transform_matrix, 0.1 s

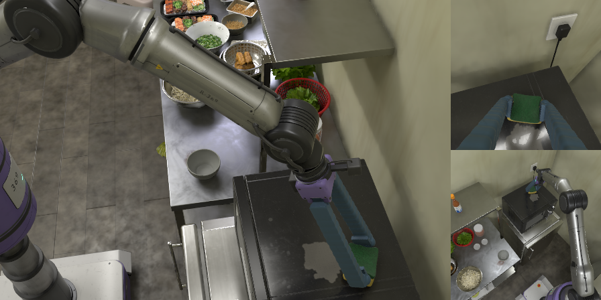R 983 -439 383, 39 -19 -90, -42 -91 1, 68. Camera 653 -907 1402, 6 63 -78, 99 -14 -4
matrix: 0.819 -0.417 0.394 0.983 -0.373 -0.909 -0.188 -0.439 0.437 0.007 -0.900 0.383; gripper: 0.068

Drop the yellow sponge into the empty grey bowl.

matrix: 0.829 -0.393 0.398 0.967 -0.351 -0.919 -0.178 -0.409 0.436 0.007 -0.900 0.420; gripper: 0.067
